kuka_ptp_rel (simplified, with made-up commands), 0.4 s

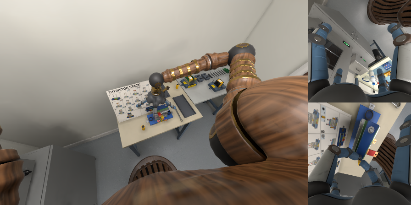R joints 54 90 -110 132 76 -76 -74, 484 -198 185, -1 -1 -100, -90 43 0, 15, tips 0 -17 163, 140 0 163, 0 17 163, -143 0 160. L joints 7 110 60 143 -126 -90 -66, 128 526 514, 0 0 -100, 0 -100 0, 195, tips 0 110 179, 110 0 179, 0 -110 179, -110 0 179. Torso joints 481. Base. Head -22 55. Camera 103 -27 855, 53 -22 -82, -38 -93 0

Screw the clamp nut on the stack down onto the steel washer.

R: PTP_REL {A1 -1.41, A2 3.80, A3 -2.35, A4 0.08, A5 1.03, A6 4.36, A7 -40.97}
R: GRIP(15.0)
R: SET_index({index_x 2.7, index_y 0.0, index_z -1.9})
